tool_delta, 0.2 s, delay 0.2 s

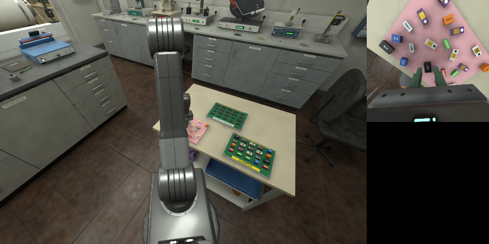R 2 685 567, 0 100 0, 96 0 28, 30. Base. Camera 737, 0 75 66, 100 0 0

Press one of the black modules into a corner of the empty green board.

R500500512 B500500500
